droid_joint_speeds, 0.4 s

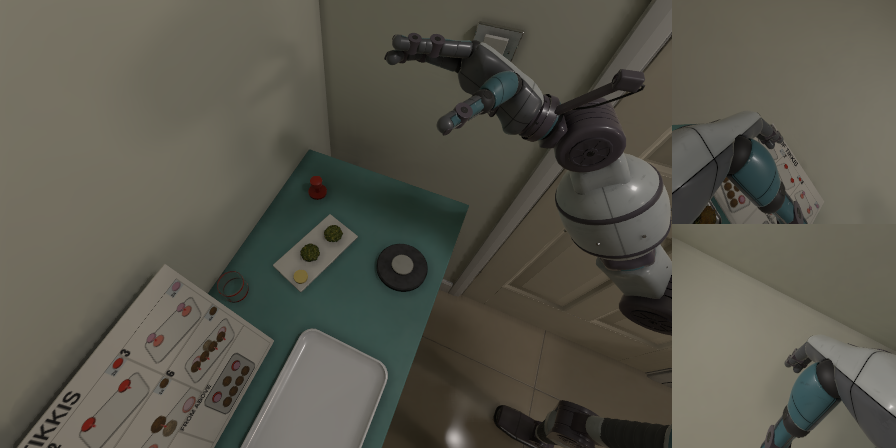R joints 19 11 7 127 27 -38 82, 678 -228 468, 66 73 17, 72 -68 12, 119, tips 21 -14 152, 30 130 154, 6 130 155. L joints -4 56 -2 102 38 16 103, 640 441 251, 60 -79 10, -78 -61 -14, 119, tips 21 13 152, 30 -130 154, 6 -130 154. Torso joints 568. Base. Camera 594 169 767, 26 -44 -86, -89 -45 -4

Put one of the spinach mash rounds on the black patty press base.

[0.00, 0.01, 0.01, 0.00, 0.01, 0.01, 0.00, 0.00, 0.000, 0.000, 0.000, 0.000, 0.000, 0.000, 0.000, 0.000, 0.000, 0.00, -0.01, 0.01, 0.01, 0.00, -0.01, -0.01, 0.00, 0.000, 0.000, 0.000, 0.000, 0.000, 0.000, 0.000, 0.000, 0.000, 0.000, 0.033, 0.102, 0.000]
